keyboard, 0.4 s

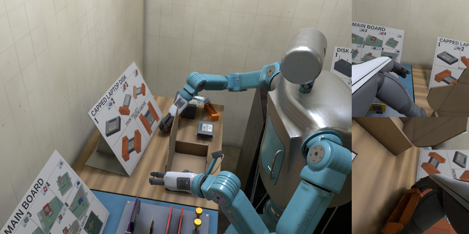R 41 899 1173, -24 95 22, -60 4 -80, 96, tips 15 -18 119, 22 108 122, 4 105 125. L 40 746 706, -13 63 76, 99 1 16, 96, tips 15 12 123, 21 -106 124, 4 -106 125. Base. Camera 939, 4 59 80, 100 -7 0

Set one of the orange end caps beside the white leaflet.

R> d1 f2 x2 thumb 1 0 1 index -1 0 0 middle 0 -1 1
